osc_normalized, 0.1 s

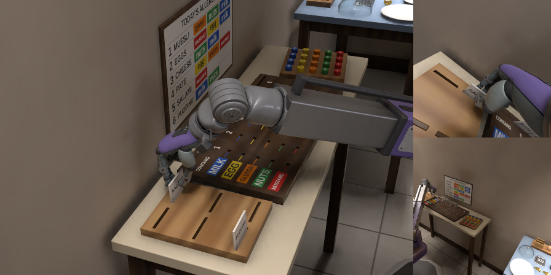R 694 432 53, -1 0 -100, 100 0 -1, 11, tips 16 34 122, 24 63 123, 7 59 123, -9 31 78, -18 32 71. Base. Camera 278 1260 742, 32 -78 -54, -93 -37 -2

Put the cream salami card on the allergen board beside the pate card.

[0.000, -0.001, -0.006, 0.000, 0.000, 0.000, 0.94, 0.003, 0.009, 0.000, 0.000, -0.008, -0.004, 0.000, -0.011, 0.000, 0.000, 0.000, 0.000, 0.000, 0.000, 0.000, 0.000, 0.000, 0.000]
